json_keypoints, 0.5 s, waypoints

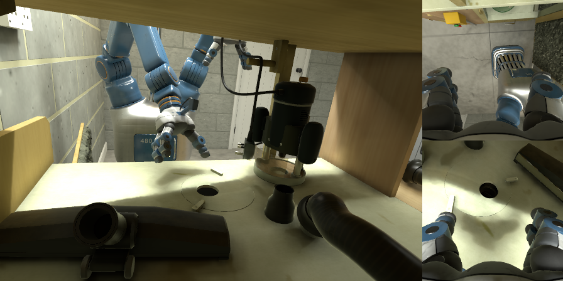R 641 37 84, 67 21 -71, 46 -87 18, 112, tips 0 -68 116, 15 67 117, -15 67 117. L 395 210 303, 0 0 -100, 0 -100 0, 115, tips 0 72 116, 15 -71 117, -15 -71 117. Camera 1201 -71 306, -91 28 -31, 27 96 9
{"right": {"points": [560.2, 11.1, 169.6, 610.0, 93.9, 72.6, 671.0, -20.5, 95.8], "thumb": [0.0, -67.6, 115.9], "index": [15.3, 66.6, 117.3], "middle": [-15.3, 66.6, 117.3]}, "left": {"points": [395.3, 209.7, 423.4, 395.3, 142.4, 303.4, 395.2, 277.0, 303.4], "thumb": [0.0, 72.0, 115.6], "index": [15.2, -70.7, 117.3], "middle": [-15.2, -70.7, 117.3]}}

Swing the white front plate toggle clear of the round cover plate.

{"right": {"points": [600.6, 22.4, 155.8, 650.5, 105.2, 58.8, 711.6, -9.3, 82.1], "thumb": [0.0, -67.9, 115.8], "index": [15.3, 66.3, 117.0], "middle": [-15.3, 66.3, 117.0]}, "left": {"points": [395.4, 209.6, 422.8, 395.4, 142.3, 302.8, 395.4, 276.9, 302.7]}}
